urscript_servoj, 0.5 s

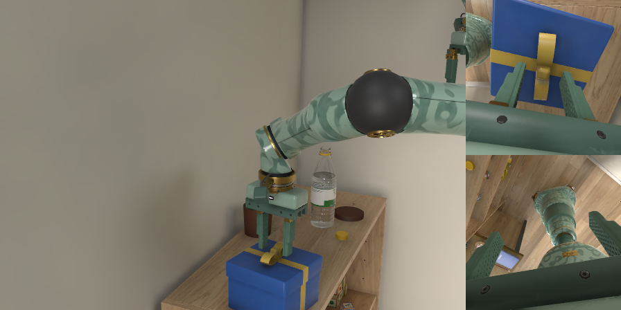R joints 120 1 -94 73 -100 117 -147, 409 48 1445, 0 0 -100, 0 -100 0, 110. L joints 20 101 -44 97 120 -76 -36, 293 587 1178, 0 0 -100, 83 56 0, 45. Torso joints 580. Camera -639 1014 1663, 90 -33 -28, -34 -94 0
servoj([2.0937, 0.0150, -1.6453, 1.2721, -1.7444, 2.0407, -2.5658]) # right
rq_move(0) # right
servoj([0.3463, 1.7625, -0.7706, 1.6860, 2.0908, -1.3294, -0.6277]) # left
rq_move(151) # left
set_torso([0.580])

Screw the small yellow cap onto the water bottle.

servoj([2.0928, 0.0141, -1.6454, 1.2721, -1.7447, 2.0398, -2.5648]) # right
servoj([0.4090, 1.5084, -0.4868, 1.8659, 1.9539, -1.7870, -0.4988]) # left
rq_move(136) # left
